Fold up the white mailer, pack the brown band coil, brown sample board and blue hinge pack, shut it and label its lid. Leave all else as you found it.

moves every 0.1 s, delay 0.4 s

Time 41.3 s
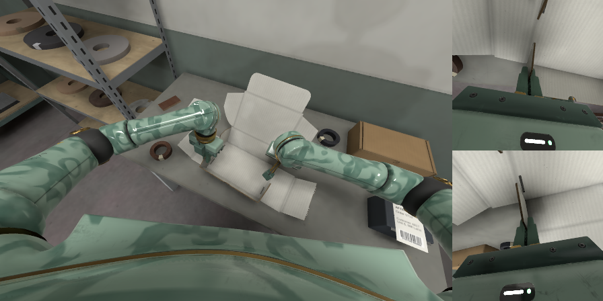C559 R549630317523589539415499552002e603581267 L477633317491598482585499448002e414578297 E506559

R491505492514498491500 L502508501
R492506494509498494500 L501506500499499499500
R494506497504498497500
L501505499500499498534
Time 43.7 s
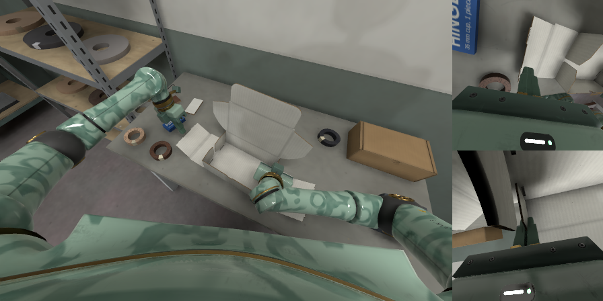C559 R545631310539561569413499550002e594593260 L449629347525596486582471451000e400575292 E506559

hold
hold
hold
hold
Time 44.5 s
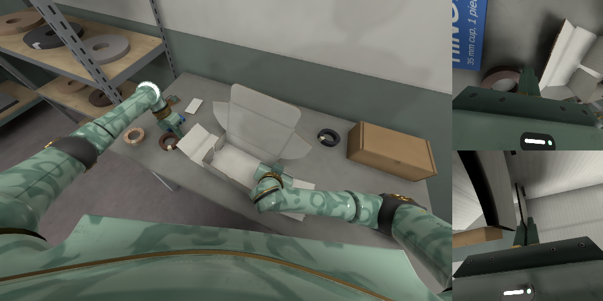C559 R545631310539561569414499550002e594593260 L446641349532593482580464452000e405580291 E506559

L524505490493502491500
L530504485492502489500
L530499483492501488514
L530496483492500488500
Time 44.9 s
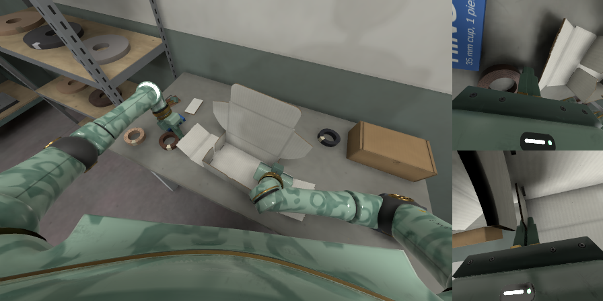C559 R545631310539561569414499550002e594593260 L446641349533593481579462452000e405580291 E506559

L526493486493500490540
L515482494496500493500
L514479494497500494523
L517480493e499501498
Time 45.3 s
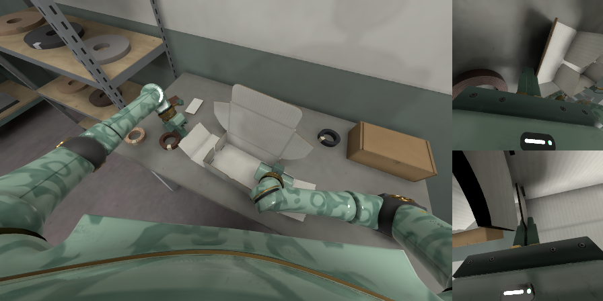C559 R545631311540561569414499551002e595594260 L457640344547583470571445456013e409581293 E506559

L520483492499500499508
L523487490
L525489488
L528492486500499500500
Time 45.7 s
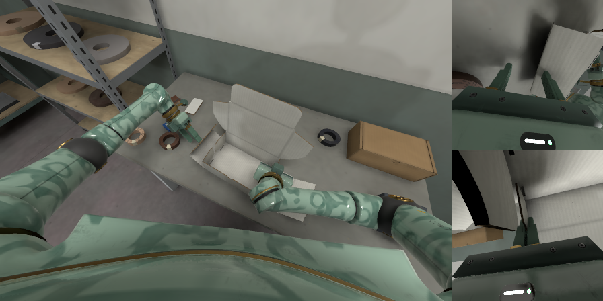C559 R545631310540561569414499551002e594594260 L464634340554577466565436459062e410582292 E506559

L530493485500499500496
L528495487
L526497488500499501492
L522500490502499503500
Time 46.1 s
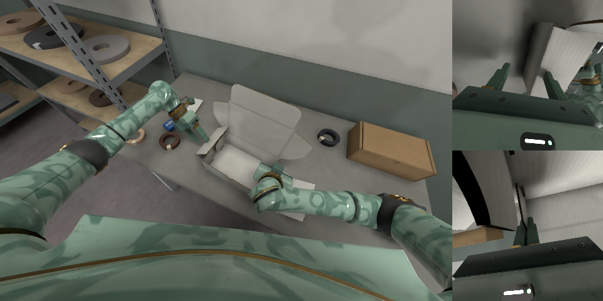C559 R545631310540561569414499551002e594594260 L475628335555576465564435459070e410584291 E506559

L518505491504500506497
L511510493510498510500
L505514497516496512497
L502516498521494512500e494512486
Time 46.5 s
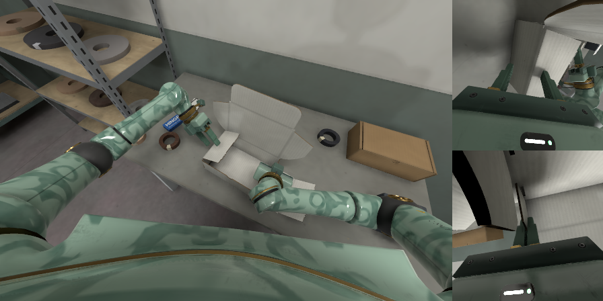C559 R545631310540561569414499551002e594594260 L484626330554577466565436460058e412585291 E506559

L500516500524493511492e494515483
L499515501526494510500
L499515501527495508490
L496514503527497508490
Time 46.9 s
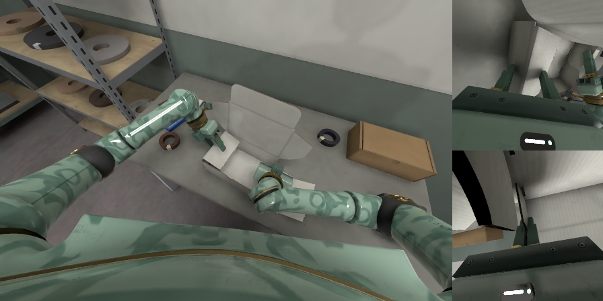C559 R545631310540561569414499551002e594594260 L488631328543588481575453453052e413586289 E506559

L496514502524498507490
L493511505519499503490
L492510505512500498490
L492508505506500497474
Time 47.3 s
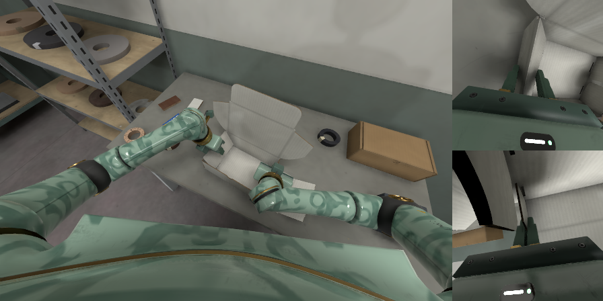C559 R545631310540561569414499551002e594594260 L487636329530593520584485448035e410592282 E506559

L494506503
hold
L498504501
hold
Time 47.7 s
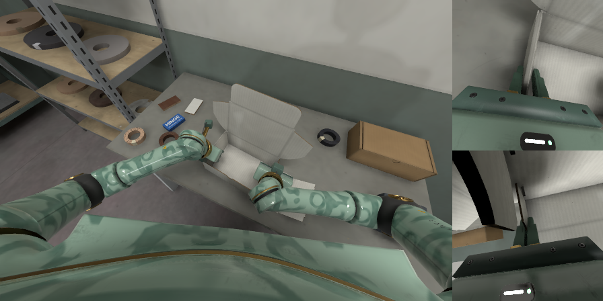C559 R545631310540561569414499551002e594594261 L485639330527586543585500447014e407596274 E506559

hold
hold
hold
L498506501498500500506
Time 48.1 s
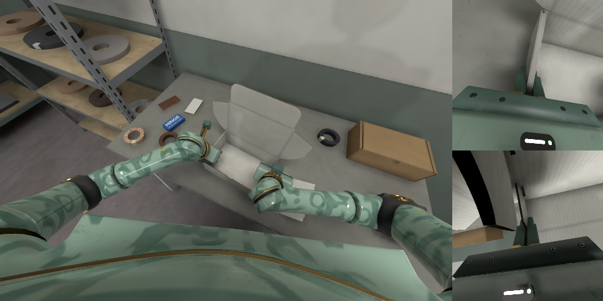C559 R545631310540561569414499551002e594594260 L484639331527585544585500447009e405596273 E506559

L499511501
L499515501
L498515501
L498515501
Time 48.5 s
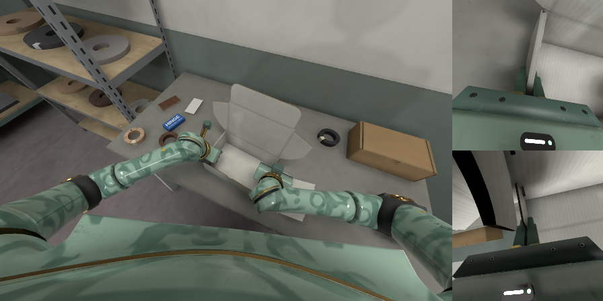C559 R545631310540561569414499551002e594594260 L484639331527585544585501447009e405596273 E506559

L498515501
L498516501
L499516501499500499500
hold
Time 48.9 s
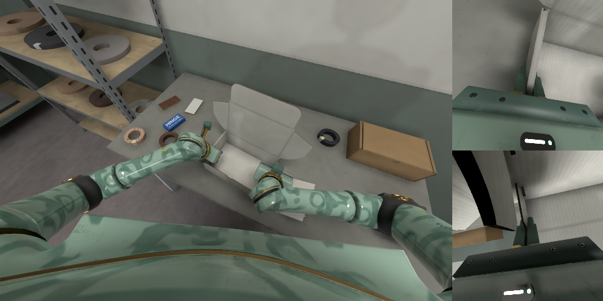C559 R545631311540561569414499551002e594594261 L484641331527585544585501447009e406596273 E506559

L499515501
hold
hold
hold
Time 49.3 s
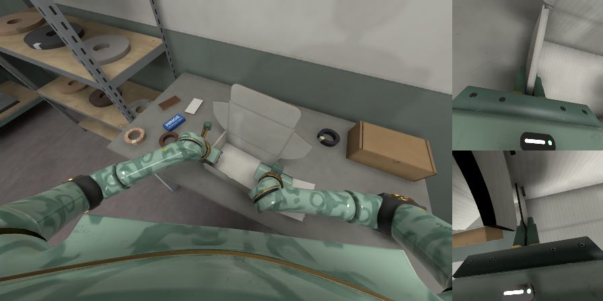C559 R545631311540561569414499551002e594594261 L484641331527586543585500447010e406596274 E506559

B500501499
R499505502 L498514500500499499500 B500502497
R499505502501499498500 B501503495
R499505502501498498500 L497514499500498499500 B501504493
R499505503501498498500 L497514499 B501505491
R499505503501498498500 L496514499500498499500 B501506489
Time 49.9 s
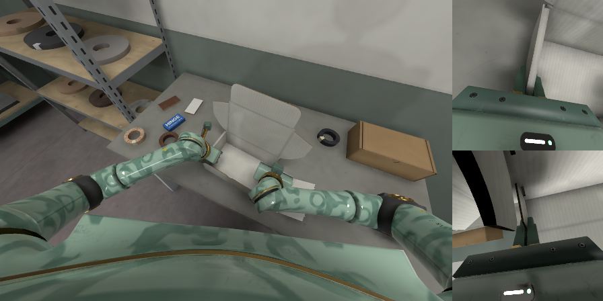C559 R545631311539561569414499550002e594594261 L484641331527586543585500447009e406597273 E506559

R499505503501498498500 L496514498500498499500 B502507488
R499505504501497498500 L496514497500497499500 B502508486
R498506504501497498500 L496514497500497499500 B502509484
R498506505501497498500 L496514497500497499500 B502510483
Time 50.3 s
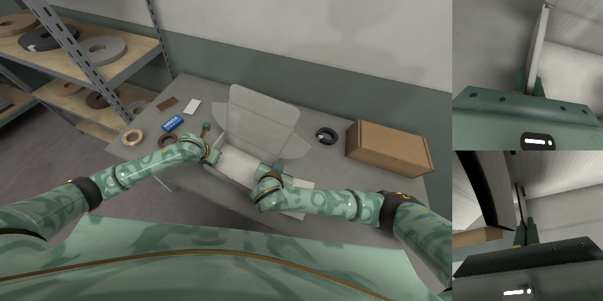C559 R545631311538561570412499548002e595593262 L483641330526586544586500449009e406597272 E506559

R499506504501497498500 L496514496500496499500 B502511482
R498506505501496498500 L496514496500496499500 B502512480
R498506505501496498500 L495514495500496499500 B503513479
R498506505501496499500 L495514495500496499500 B503513478
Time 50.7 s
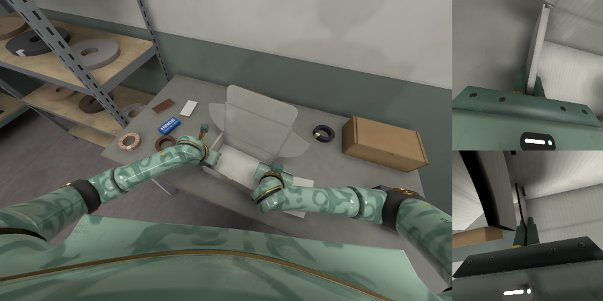C559 R544631313534561572410499544002e596590264 L482641328524586545588500453009e405598271 E506559

R498506505501496499500 L495514494500496499500 B503513477
R498506505501496498500 L495514494500496499500 B503514477
R498506505501496498500 L495514494500496499500 B503514476
R498506505501496498500 L495514494500495499500 B503515475
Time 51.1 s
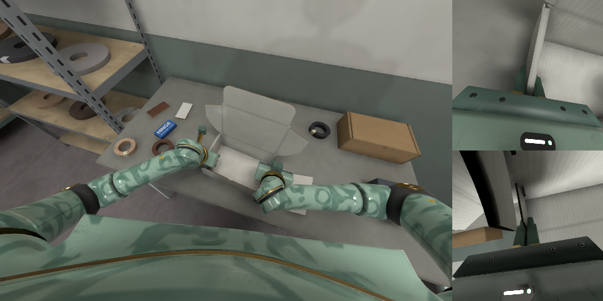C559 R543631314530560574408499539002e597588267 L480641326521586546591500458009e405599268 E506559

R498506505501496499500 L495514494500495499500 B503515475
R498506505501496499500 L496514493501495499500 B503515475
R497506505501496499500 L495513493501495499500 B503514474
R497506505501496498500 L495513493501496499500 B503514475
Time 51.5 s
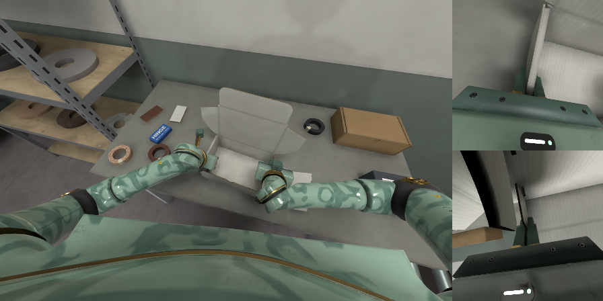C559 R542631315525560576405499532002e599585269 L479641323518586547593500464009e405600264 E506559

R498506504501496498500e499494506 L496513493501496499500 B503515475
R498506504501496499500 L497513493500496499500 B503515476
R498506504501496499500 L497513493500496499500 B503514476
R498506504501496499500 L497513493500496499500 B503513476
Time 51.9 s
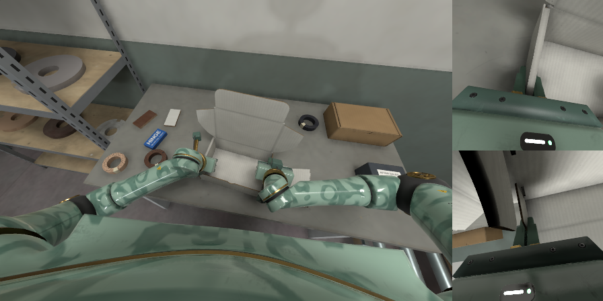C559 R540631317519560577403499525002e600581270 L477642320514586549596500472009e405602261 E506559

R498506504501497499500 L497513493501496499500 B503513477
R499506504501497499500 L498513494501496499500 B503513479
R499506503501497498500 L498513494501497499500 B503512480
R499506503501497498500 L498513495501497499500 B502511481
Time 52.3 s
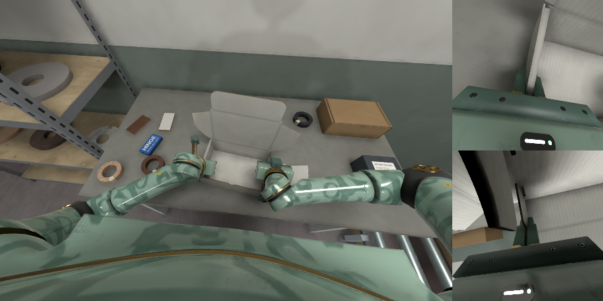C559 R539631318514560578402499518002e601579273 L476642317511586550598500478009e406603258 E506559

R499506503501497499500 L498513495501497499500 B502510482
R499506503501498499500 L499513496501498499500e496500497 B502509484
R500506503501498499500 L499513496501498499500e496499497 B502509485
R500506503501498499500 L499513497501498499500e496499497 B501508487
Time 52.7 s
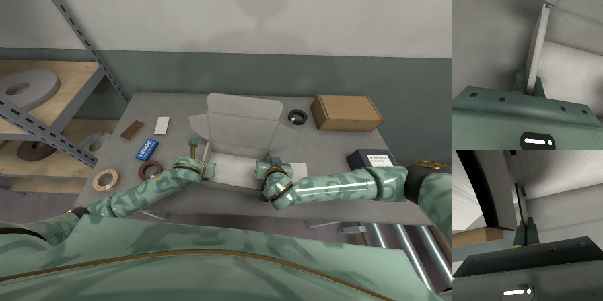C559 R538631319509560579401499513002e602576274 L474642314508586550599500484009e407605254 E506559

L499513497 B501507488
R500506502501499499500 L499513497501499499500 B501505490
B501504492
R502506501501500499500 L500513499501500499500 B501504494
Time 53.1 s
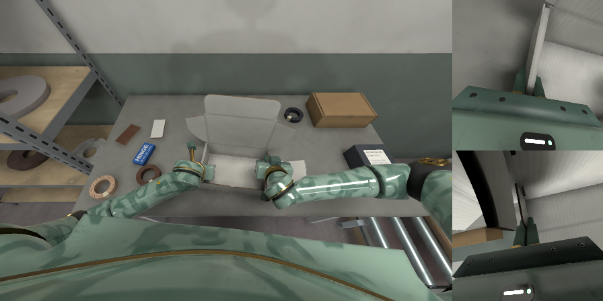C559 R537631320505560580400499508002e602574275 L474642312505586550599500489009e407605253 E506559

R502506501 L501513499 B501503496
hold
hold
R500500501500500500538 L500501501500500500508
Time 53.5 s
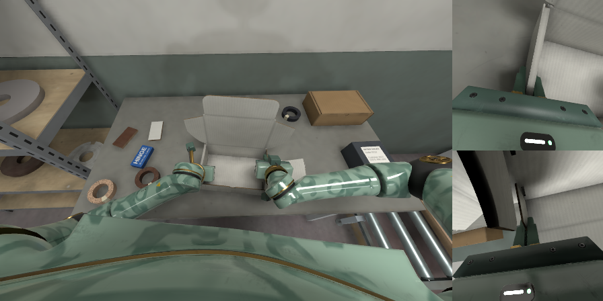C559 R536631320504560580400499506002e602574275 L473642311504586551600500491009e407606252 E506559

R496500501 L500502501
R494497502 L500503502
R496487499498503499500 L500504500
R501476496493505499500
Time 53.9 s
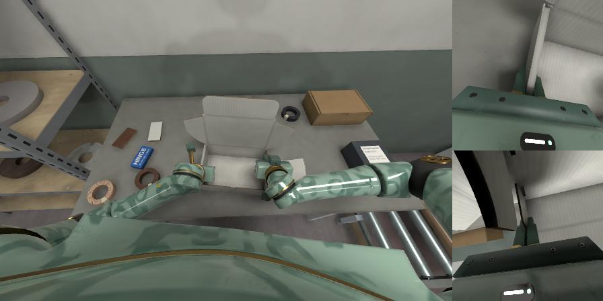C559 R536631320503561580400499505005e602574275 L473642311504586550600500492009e408606251 E506559

R506470493481504500500
R510470488471505503500e512467510
R515480485473518510500e510473507
R521493485481535514500e508486501
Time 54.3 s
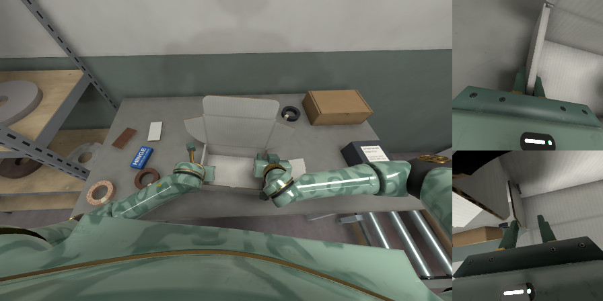C559 R535626319506565576400499508040e602573276 L474642311504587550600500492010e408606251 E506559

R525501486485544515500
R526502486487547515500
R525502486487548515500
R523502485487547515500
